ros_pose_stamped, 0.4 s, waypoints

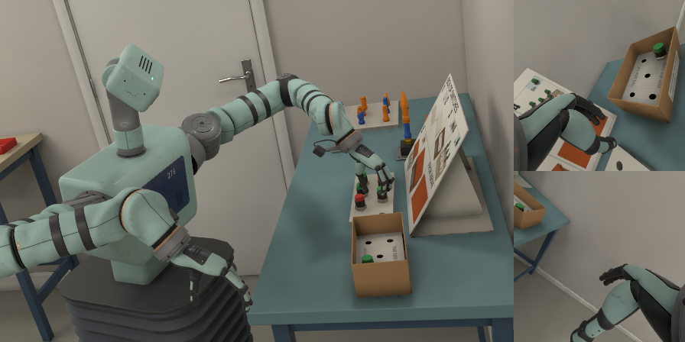R 441 -330 219, 0 0 -100, 100 9 0, 81, tips 13 -10 103, 18 89 104, 4 90 105. L 515 269 118, 1 0 -100, -98 18 -1, 32, tips 13 -17 105, 18 -62 106, 3 -62 105. Base. Camera 1001 -1043 823, -48 78 -39, 88 44 -19
right_pose: {position: {x: 0.4414, y: -0.3302, z: 0.2187}, orientation: {x: -0.675, y: -0.738, z: 0.002, w: 0.001}}
right_gripper: {position: 0.0806}
right_thumb: {thumb_x: 0.0129, thumb_y: -0.0104, thumb_z: 0.1031}
right_index: {index_x: 0.0180, index_y: 0.0893, index_z: 0.1039}
right_middle: {middle_x: 0.0037, middle_y: 0.0899, middle_z: 0.1050}
left_pose: {position: {x: 0.5151, y: 0.2688, z: 0.1181}, orientation: {x: -0.639, y: 0.769, z: -0.005, w: 0.003}}
left_gripper: {position: 0.0322}
left_thumb: {thumb_x: 0.0129, thumb_y: -0.0169, thumb_z: 0.1048}
left_index: {index_x: 0.0181, index_y: -0.0617, index_z: 0.1057}
left_middle: {middle_x: 0.0029, middle_y: -0.0618, middle_z: 0.1051}
base: {forward: 0.0000, left: 0.0000, turn_left: 0.000}

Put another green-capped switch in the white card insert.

right_pose: {position: {x: 0.4412, y: -0.3299, z: 0.2189}, orientation: {x: -0.675, y: -0.738, z: 0.002, w: 0.001}}
right_thumb: {thumb_x: 0.0130, thumb_y: -0.0106, thumb_z: 0.1030}
right_index: {index_x: 0.0179, index_y: 0.0893, index_z: 0.1038}
right_middle: {middle_x: 0.0036, middle_y: 0.0901, middle_z: 0.1050}
left_pose: {position: {x: 0.4910, y: 0.3868, z: 0.0989}, orientation: {x: -0.704, y: 0.710, z: -0.003, w: -0.001}}
left_thumb: {thumb_x: 0.0122, thumb_y: -0.0163, thumb_z: 0.1048}
base: {forward: 0.0001, left: -0.0002, turn_left: 0.000}
